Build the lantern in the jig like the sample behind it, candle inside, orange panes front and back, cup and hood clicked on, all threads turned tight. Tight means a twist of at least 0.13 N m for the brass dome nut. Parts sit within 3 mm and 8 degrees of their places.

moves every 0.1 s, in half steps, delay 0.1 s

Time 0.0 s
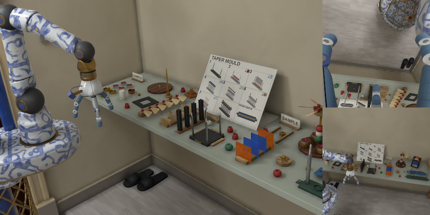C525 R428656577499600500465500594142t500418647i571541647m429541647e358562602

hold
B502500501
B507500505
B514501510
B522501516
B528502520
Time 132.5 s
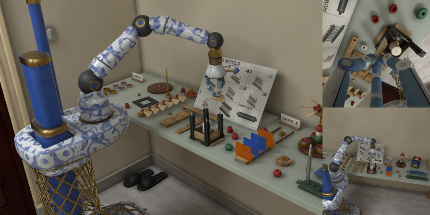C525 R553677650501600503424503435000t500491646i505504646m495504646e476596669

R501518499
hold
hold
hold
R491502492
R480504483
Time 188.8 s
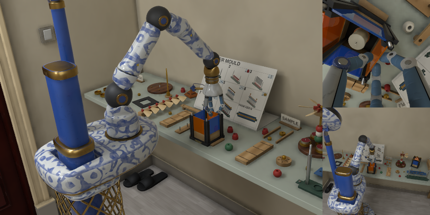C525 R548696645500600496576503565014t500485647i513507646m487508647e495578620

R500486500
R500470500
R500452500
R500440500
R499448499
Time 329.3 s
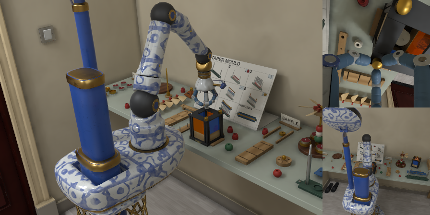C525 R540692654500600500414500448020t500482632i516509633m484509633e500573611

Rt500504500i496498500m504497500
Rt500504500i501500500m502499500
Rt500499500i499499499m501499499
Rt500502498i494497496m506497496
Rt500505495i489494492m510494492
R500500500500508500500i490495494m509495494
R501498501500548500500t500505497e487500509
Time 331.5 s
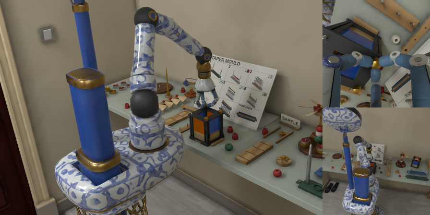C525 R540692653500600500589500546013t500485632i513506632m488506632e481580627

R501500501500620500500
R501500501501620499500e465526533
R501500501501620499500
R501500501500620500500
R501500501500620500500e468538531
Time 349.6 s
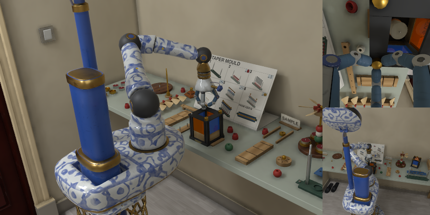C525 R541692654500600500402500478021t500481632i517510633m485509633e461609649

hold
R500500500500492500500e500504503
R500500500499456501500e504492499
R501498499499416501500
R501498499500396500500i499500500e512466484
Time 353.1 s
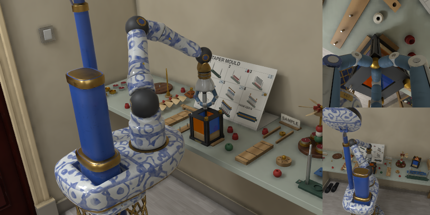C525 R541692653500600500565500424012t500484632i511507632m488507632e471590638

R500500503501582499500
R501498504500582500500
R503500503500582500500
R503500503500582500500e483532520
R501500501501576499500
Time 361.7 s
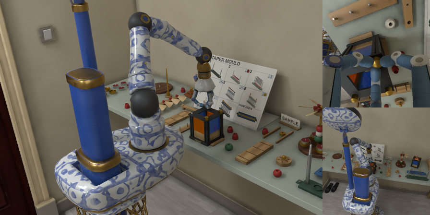C525 R540692653500600500599500486012t500486632i514508632m489505632e476584633

R503500503501538499500
R503500503500572500500
R503500503500590500500e476530527
R504500502500594500500
R503500500500594500500
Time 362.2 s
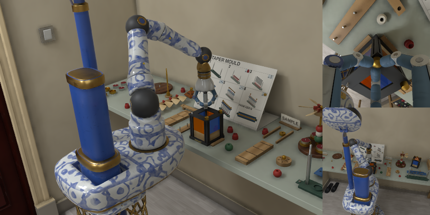C525 R540692653500600500573500431012t500486632i514508632m489505632e471589637

R503500500500588500500
R503500500501558499500
hold
hold
R506500500
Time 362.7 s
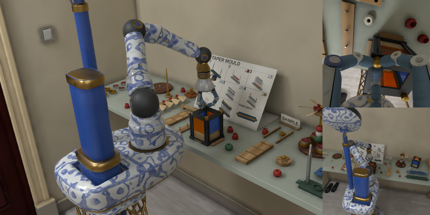C525 R540692654500600500538500407012t500486632i514508632m489506632e468592640

R506500500500506500500t500514489m516494488e500510508
R504500499500538500500
R504500499500572500500
R504500499500590500500
R507500499500594500500e486536523
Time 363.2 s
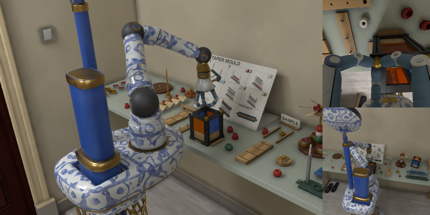C525 R540692654500600500495500400012t500487632i513508632m489506632e466597643

R504502499500596500500
R504502499500590500500
R503500497500556500500
hold
hold
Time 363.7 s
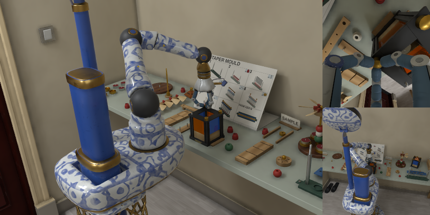C525 R540692654500600500439500421012t500487632i514509632m489507632e463603647

hold
R503500497500538500500
R503500497500572500500e492530515
R503502497499554501500
R503502497499522501500
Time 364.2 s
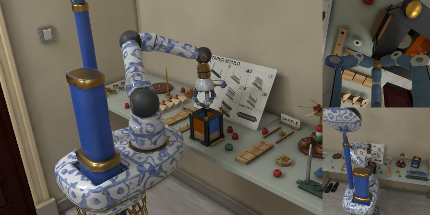C525 R541692654500600500416500445012t500487632i514509632m489507632e462607649

R502500496500504500500
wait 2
Rt500510493i487493491m513493491
Rt500503498i495497497m505498497
Rt500499500i501500500m499500500
Rt500498500i501501500m499501500
Rt500498500i502501500m499501500
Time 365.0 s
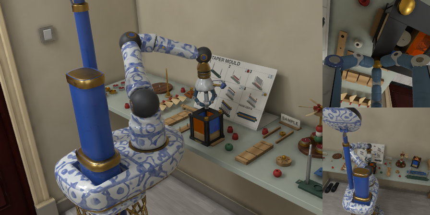C525 R541692654500600500415500447015t500486632i515509632m487508633e462607649

R501502499t500497500i502501500m499501500
Rt500496500i503502500m497502499
Ri501501500
Rm498502499
Rt500499500m498501500
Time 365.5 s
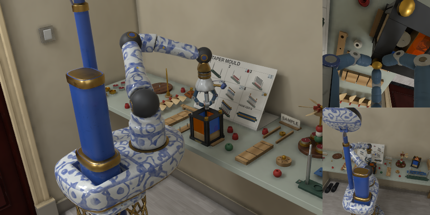C525 R541692653500600500415500447022t500482632i517510632m484510632e462607649

R500500500500492500500
R500500500500450500500t500499501
R500498500500406500500
R499498499499384501500e515464481
R500500500499380501500
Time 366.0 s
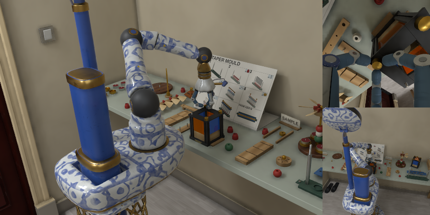C525 R541692653500600500458500409024t500481633i517510632m483510632e464601646

R500500500500380500500
R501498499500378500500e520460474
R500498500500378500500
R501500501500380500500
R501500499500380500500e526464472
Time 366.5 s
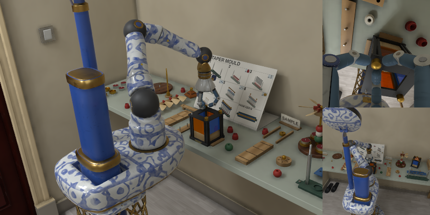C525 R541692654500600500563500422024t500480633i517510632m483510632e471591639

R500498497500380500500
R500498500500378500500
R501498501500380500500e530470471
R500500500500380500500
R500500500499378499500
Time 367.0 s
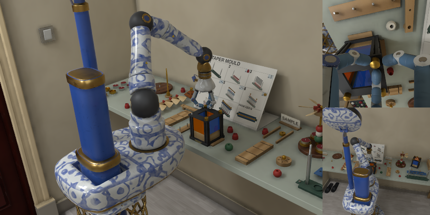C525 R541692654500600500598500522024t500480633i517510632m483510632e479582630

R501498499500380500500e529478472
R500498500500380500500
R500500500500380500500
R500500500497380500500
R500500500497380500500e525488480
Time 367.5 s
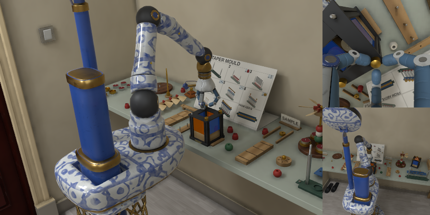C525 R541692653500600500524500597024t500480633i517510632m483510632e487577623

R500498500500380500500
R500500500500380500500
R500500500500388500500t500503500i498498500m502499500
R500500500500430500500t500505500i496497500m503498500
R500498500500474500500t500505500e500500500
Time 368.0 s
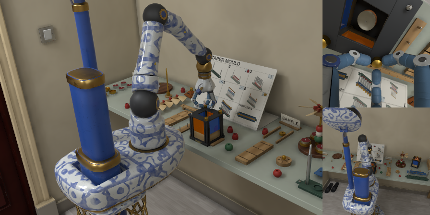C525 R541692654500600500434500575020t500483633i516509633m484510632e493574617

Rt500504500i501500500m504498501
R500500500t500499500m504498501
Rm504497500
Rm505497500
Rt500502499i497498499m503498498
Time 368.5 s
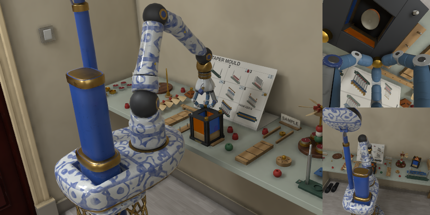C525 R541692654500600500432500574016t500484633i516509633m489507634e492575618

Rt500506496i492495495m507496494
Rt500508495i490494493m509495492
R500500500500506500500t500508495i489494492m510494491
R500498500500538500500t500509495i489493492m512493491
R499498499500574500500m511493491
R499500499500592500500i489494493
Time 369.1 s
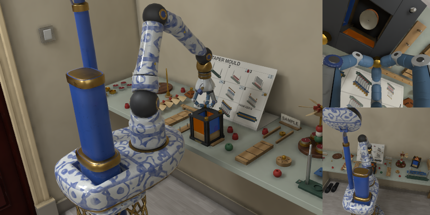C525 R541692654500600500447500585012t500486632i514508631m490506632e491575619

R499500499500594500500t500509494i488494492m512493491
R500500500501596501500t500511492i486493490m513492489e475510520
R499500501501588501500t500512492i484492489m514490488
R499500501501556499500t500513491i483492488m515490487
Rm514490487
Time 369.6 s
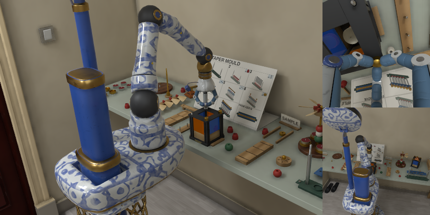C525 R541692653500600500526500597012t500486632i516507632m491507631e486577623

R500500503500504500500i482493487
hold
hold
R499500501500538500500i481494487m513489488
R499500501500570500500
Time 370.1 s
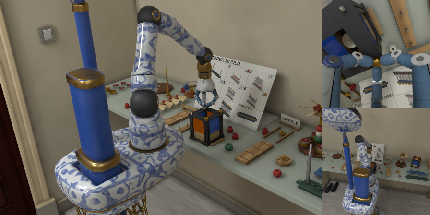C525 R541692653500600500533500594012t500486632i516506632m491507631e485578624

R498500504500554500500
hold
R500500503501504499500
Rt500513490i480496487
hold
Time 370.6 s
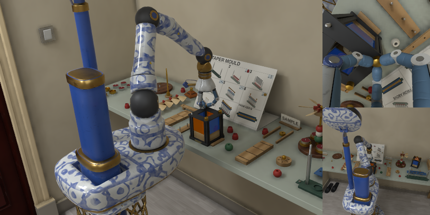C525 R541692653500600500561500579012t500486632i516506632m491507632e484578625

R498500504500506500500m512488488
R498500504500538500500
R500500503500566500500e479514521
R501500504500552500500
R501502504500522500500i481496487m512486487
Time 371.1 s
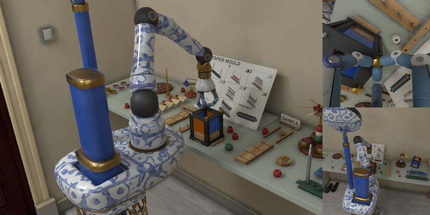C525 R541692653500600500582500558012t500486632i514507631m491508632e481580628

R501502504
hold
Rt500511492i487495491m510489490
Rt500504497i495499497m504496497
Rt500499500i501500500m500501500
Rt500499500i501501500m499501500
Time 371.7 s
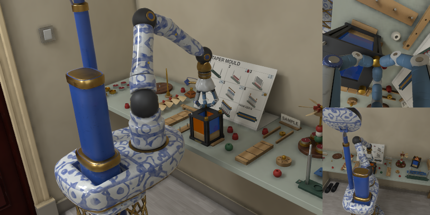C525 R541692653500600500584500554012t500485632i514507631m491508632e481580628

Rt500498500i502501500m498501500
Rt500497500i503502500m497501500
Rt500495500i504503500m493503500
Rt500495500i503502501m492503500
Rm494502500
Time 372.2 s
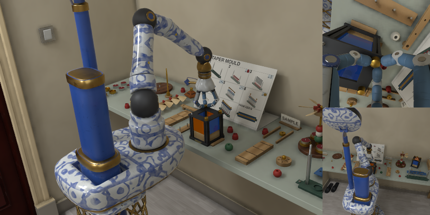C525 R541692654500600500584500554022t500480632i517509631m486510632e481580628

Rt500499500m497500500
Rt500501501
hold
hold
R500486500
R497472500
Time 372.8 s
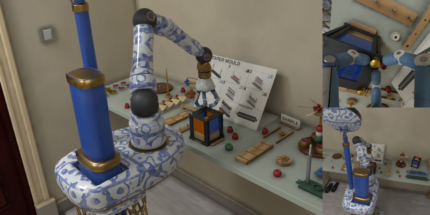C525 R541691654500600500584500554026t500479633i518510632m482511632e481580628

R487458501500498500500t500503499i497499499m503498499
R476452500500496500500t500501500i499500501m501499501
R454462503500492500500t500503499i497499499m503498499
R433480506500486500500t500499500i501500501m500500501
R410498510500482500500
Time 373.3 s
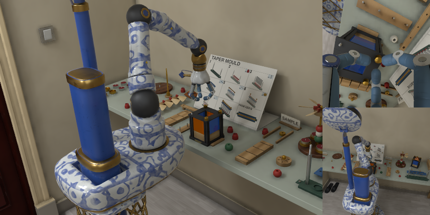C525 R531682655500600501581499559021t500481632i516509632m484509632e474573618

R392510511500480500500e454484463
R382514512500478500500
R377514513499476501500
R382512512499476501500
R386512510501478501500
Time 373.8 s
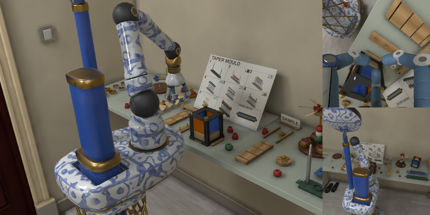C525 R501685658501600500567499574024t500480632i517510633m483509633e463570609

R403512509501482501500
R422510508500484503500
R446506505500490503500
R463504504501494501500
R482502500500496500500
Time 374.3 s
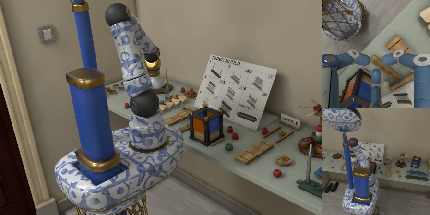C525 R483687661500600501557499582024t500480632i517510633m483509633e458569605

R496500501
hold
hold
hold
B501505500
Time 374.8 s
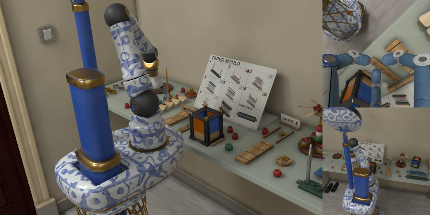C525 R482687661500600500556499583024t500480632i517510633m483509633e458570606

B503512500
B505521500
B506529500
B507537500
B509543500
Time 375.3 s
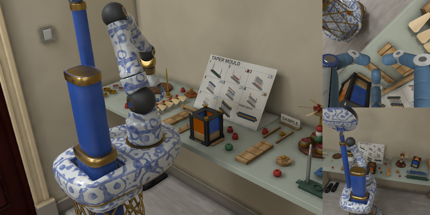C525 R476687672500600501557499583024t500480632i517510633m483509633e452570616

B510548500
B511551500
B511553500
B512553500
B511553500
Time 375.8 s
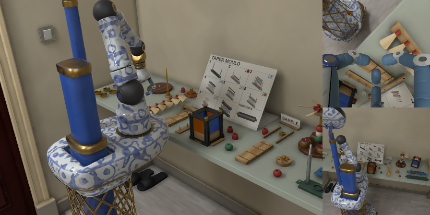C525 R463687696500600501557499583024t500480632i517510633m483509633e439570641

B511550500
B510546500
B509540501
B507534500
B505526500
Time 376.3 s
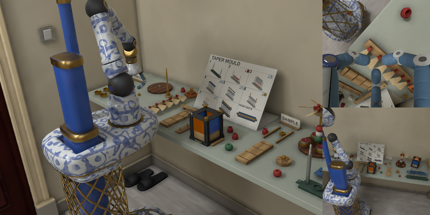C525 R452687717500600500556499583024t500480632i517510633m483509633e428570662

B504518500
B502509500
hold
hold
hold
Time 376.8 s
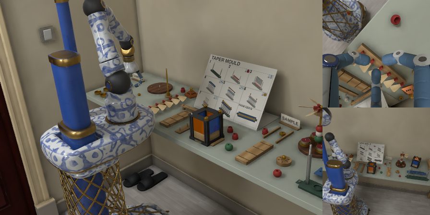C525 R450687721500600501556499583024t500480632i517510633m483509633e426570666

hold
R499502514
R500504533
R501508558
R500512578
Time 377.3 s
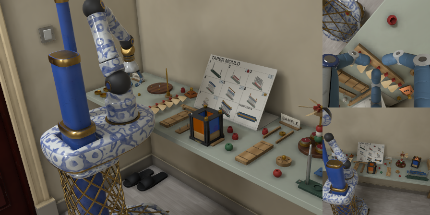C525 R450688728500600500557500583024t500480632i517510633m483509633e424573672

R500514599
R500516618
R500518629
R499520632501500501500e498580588
R498524625e505586584
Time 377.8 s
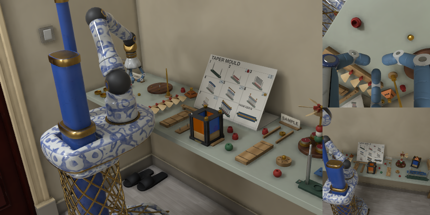C525 R451693759500600499557500582024t500480632i518510633m483509633e421590694

R498532615
R500548591
R501566564
R501576537
R499578517
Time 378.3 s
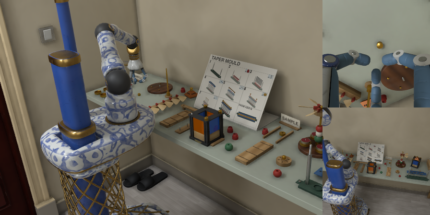C525 R451707780500600499557501582024t500480632i518510633m483509633e426611710

R500562506
R500540500
R500520500
hold
hold
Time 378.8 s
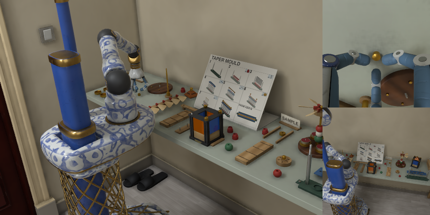C525 R451717781500600500557500582024t500480632i518510633m483509633e426616713

R501498499
R501500499
R501508499
R501518499
R503524500
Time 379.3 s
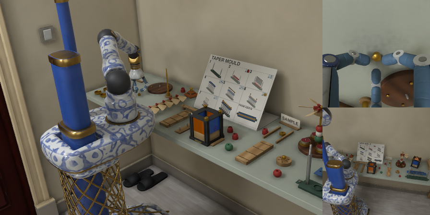C525 R451719780500600500557500582024t500480632i518510633m483509633e426617713

R503526500e500520508
R501522499e497516505
R500516500e498512504
hold
R500502500
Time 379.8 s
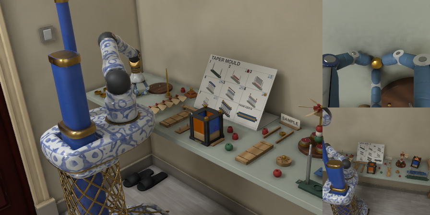C525 R452724780500600500557500582024t500480632i518510633m483509633e426620714

Rt500503500i497499500m503499500
Rt500505500i495498500m505497500
Rt500505500
Rt500504500i495497500m505497500
Rt500499500i499499499m501499499
Rt500502498i495497496m505497496
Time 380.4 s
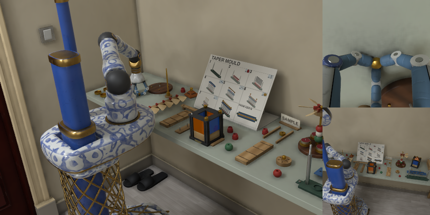C525 R452724780500600500557500582015t500484633i514508634m487507634e426620714

Rt500505496i491495493m509495493
Rt500508495i489494492m511494492
Rm510495493
Ri490495494
hold
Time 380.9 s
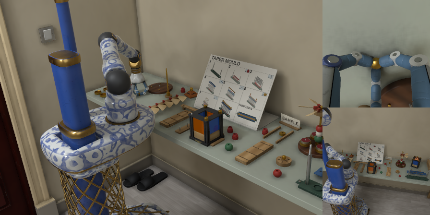C525 R452724780500600500557500582013t500485632i513507632m488506632e426620714

hold
R501484499
R501466499
R500440500
R501420499
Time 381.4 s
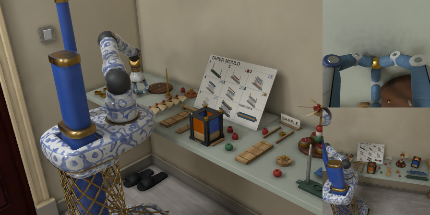C525 R452719780500600500557500582013t500485632i513507632m488506632e426616713

R503404495500498500500
R508400485500494500500e497442470
R519416464499486501500
R532438442499480501500
R547462418499472499500
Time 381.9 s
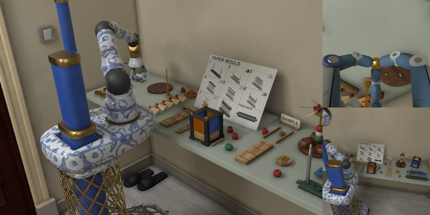C525 R454696775499600501551499586013t500485632i513507632m488506632e427599704

R557478398499464499500
R562488386499458499500e527428444
R566492382499458499500e533434441
R568492381499458499500e540440440
R567492379497458500500e546446438
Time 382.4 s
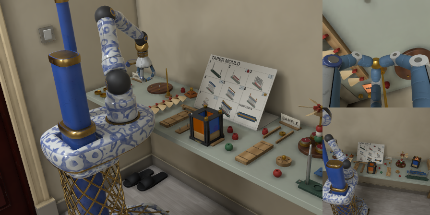C525 R469691747500600502519498598013t500485632i513507632m488506632e435580688

R567492379497458500500e546450438
R568492381497458497500
R568490381497456497500
R567490379497456500500
R567492379497458500500
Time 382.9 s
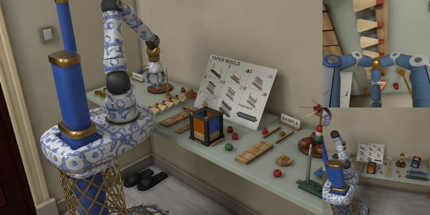C525 R485689715499600502480498598013t500485632i513507632m488506632e447568669

R568492381497458497500
R568492381497458497500
R569492379499458499500
R568492378497458500500
R568492378496458498500
